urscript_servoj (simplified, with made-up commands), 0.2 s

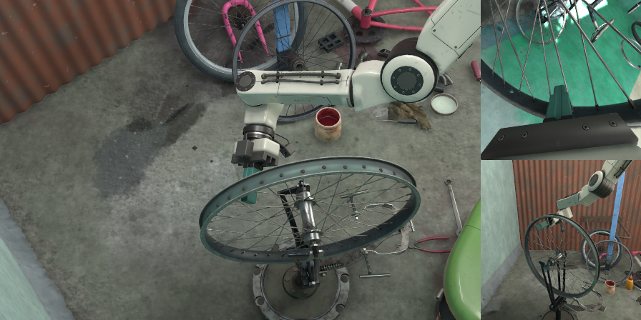R joints 118 -29 -124 56 49 -93 -72, 642 454 763, -38 89 -26, -82 -19 54, 0. Torso joints 508. Camera 266 839 1761, 38 -38 -84, -82 -56 -11
servoj([2.0526, -0.5140, -2.1556, 0.9855, 0.8596, -1.6187, -1.2491])
rq_move(255)
set_torso([0.508])

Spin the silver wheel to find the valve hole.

servoj([1.9662, -0.4592, -2.1046, 1.1004, 0.9240, -1.6539, -1.2587])
